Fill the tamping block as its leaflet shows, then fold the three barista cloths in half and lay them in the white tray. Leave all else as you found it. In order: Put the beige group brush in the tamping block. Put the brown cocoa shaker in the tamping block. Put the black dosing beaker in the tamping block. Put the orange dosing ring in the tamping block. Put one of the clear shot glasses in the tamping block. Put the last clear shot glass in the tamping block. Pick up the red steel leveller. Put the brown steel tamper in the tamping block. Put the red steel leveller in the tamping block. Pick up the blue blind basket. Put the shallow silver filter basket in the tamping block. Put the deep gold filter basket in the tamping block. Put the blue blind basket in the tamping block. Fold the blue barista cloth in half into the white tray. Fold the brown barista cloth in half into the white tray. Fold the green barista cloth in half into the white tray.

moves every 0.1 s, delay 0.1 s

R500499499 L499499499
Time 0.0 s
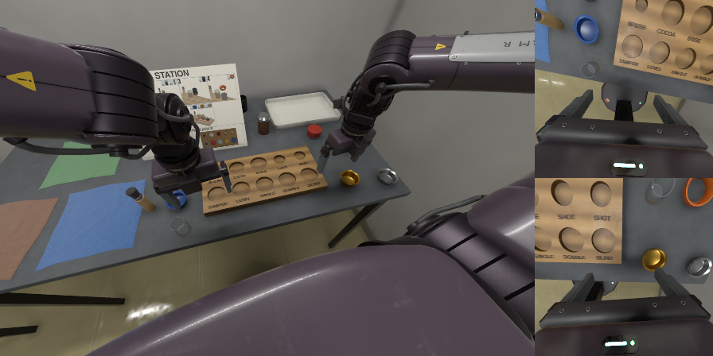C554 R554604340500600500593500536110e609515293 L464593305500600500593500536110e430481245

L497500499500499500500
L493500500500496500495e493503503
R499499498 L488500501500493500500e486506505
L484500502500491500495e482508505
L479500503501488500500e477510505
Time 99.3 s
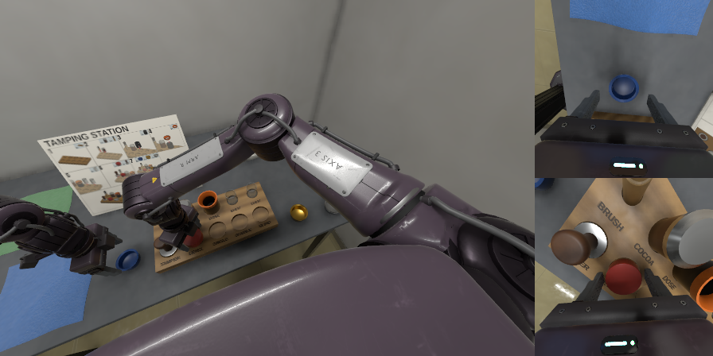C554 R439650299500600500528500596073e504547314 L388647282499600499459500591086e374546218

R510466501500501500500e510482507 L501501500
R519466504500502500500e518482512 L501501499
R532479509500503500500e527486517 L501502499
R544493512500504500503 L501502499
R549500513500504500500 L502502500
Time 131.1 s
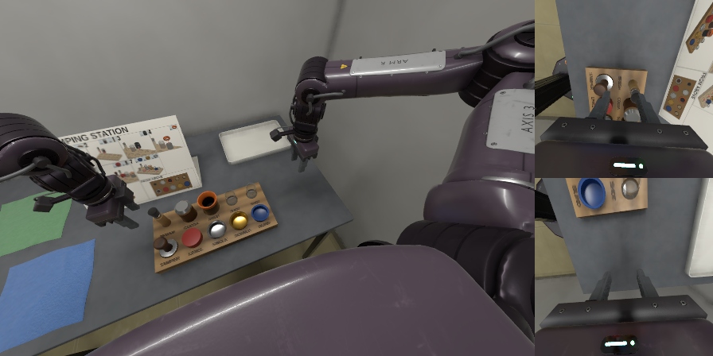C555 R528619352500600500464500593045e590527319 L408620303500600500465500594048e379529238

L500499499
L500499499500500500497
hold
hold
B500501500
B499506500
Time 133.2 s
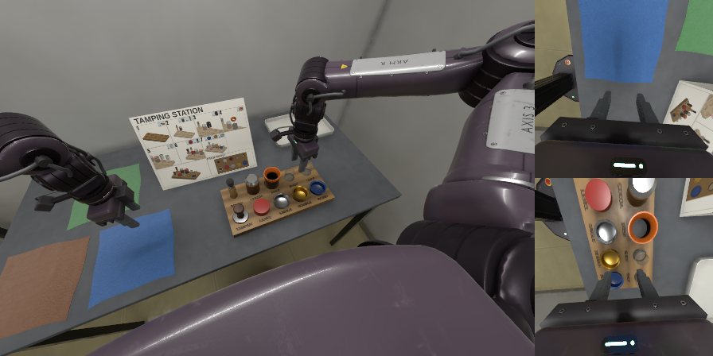C555 R528620352500600500464500593045e586527317 L408620303500600500465500594045e375529236

B493566502
B494564502
B494562502
B494560502
B494557502
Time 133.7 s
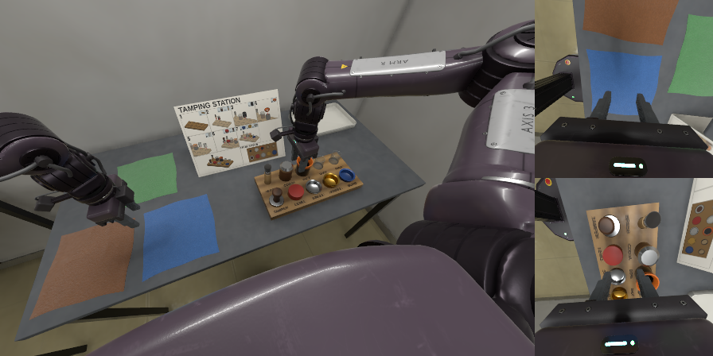C554 R528620352501600500464500593045e587527318 L408620304500600500465500594045e376529237

B495553502
B495549502
B495545501
B496540501
B497535501
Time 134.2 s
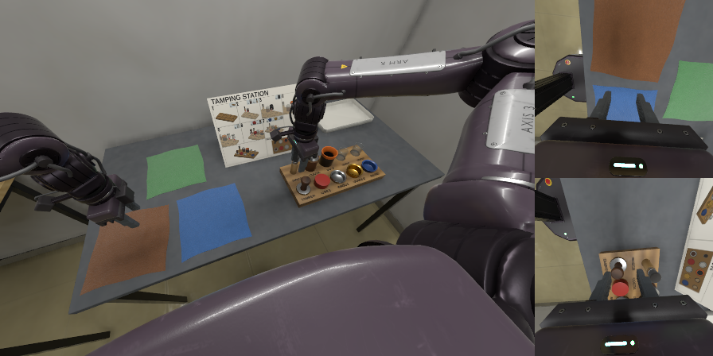C554 R528619352501600500464500593045e588527319 L408620304500600500465500594045e377529238

B497529501
B497523501
B498516501
B499510500
hold
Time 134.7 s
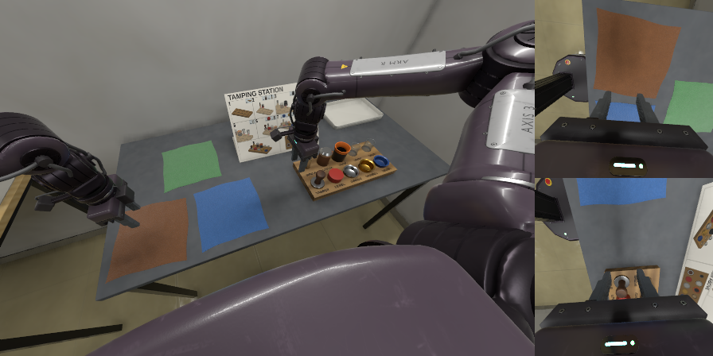C554 R528619353501600500464500593045e590527319 L408620304500600500465500594045e379529239

hold
hold
hold
hold
hold
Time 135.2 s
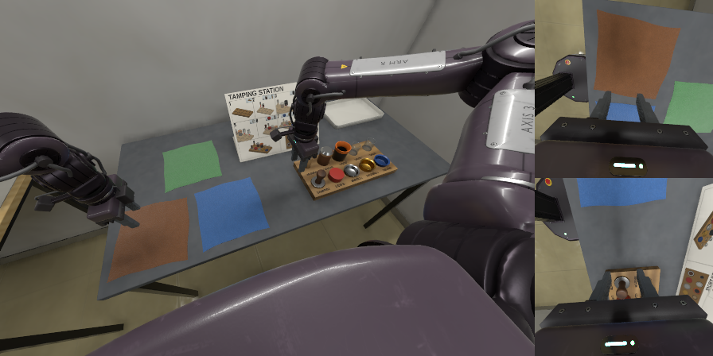C555 R528620352500600500464500593045e589527319 L407619303500600500465500594045e378529238

R495502497 L504503501
R489507495 L511507505
R482511494 L517511508
R476514492 L521514511500500500503
R470519489 L527519514
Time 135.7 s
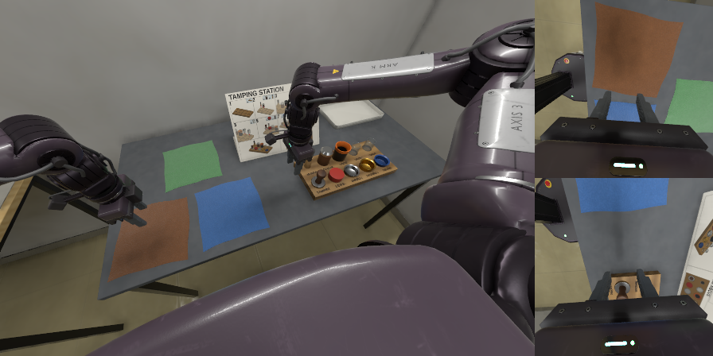C554 R521623351500600500464500593045e583529323 L413624307500600500465500594045e381530246

R465522488 L531522516
R461523487e462508515 L534524517
R461523486500500501503e460510513 L535524518
R463524487e462514511 L532525516
R467524488e463515508 L528525514
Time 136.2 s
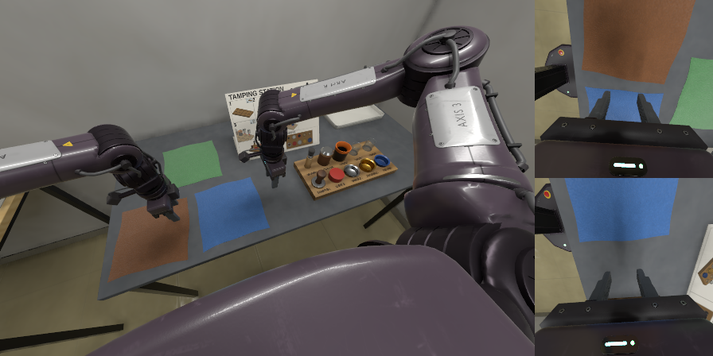C555 R501637344500600499464501593045e564534330 L431637316500600500465500594048e391536265

R475524491e470515505 L521525510
R483524493501500500500e478517504 L515524506
R489524495e483517503 L509524504
R494525497 L506524502
R497526498 L503524500
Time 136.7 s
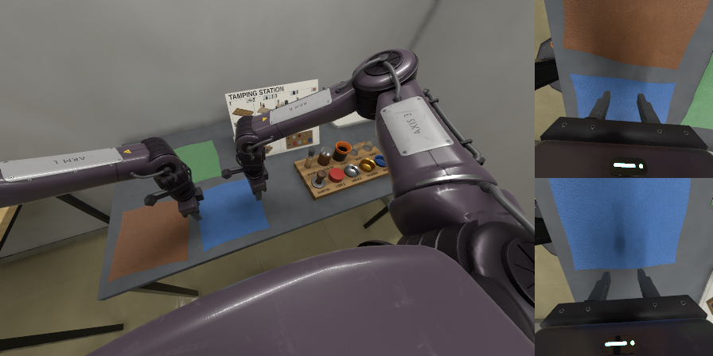C555 R490651340501600500464500593048e552543332 L440651321500600500465500594048e398545273

R499523499 L501523500
R500518499 L501518499
R501512499 L500512498
R501506498 L500505499
hold
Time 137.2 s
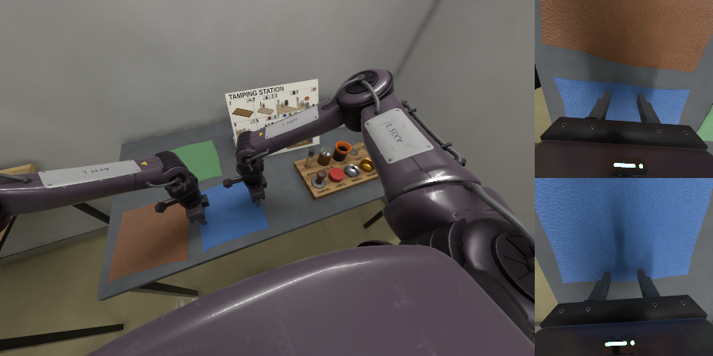C555 R490661340500600500464500593048e550548332 L440661321500600500465500594048e400550274

L500499499500499500500
L500499499
hold
hold
R500501500 L501501500
R500504500 L501504500
